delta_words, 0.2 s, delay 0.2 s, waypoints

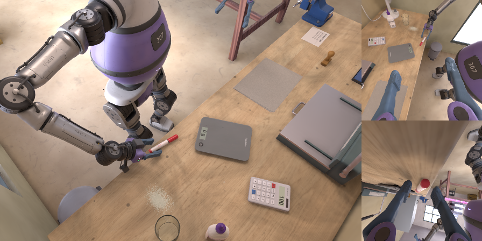R -103 904 472, 65 63 44, -56 0 83, 46. L 191 566 837, -45 64 -62, -89 -27 36, 100. Camera 1778, 0 83 55, 100 -1 0

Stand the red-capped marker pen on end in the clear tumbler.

R right 2 down 2 away 2 tipaway 0 L right 0
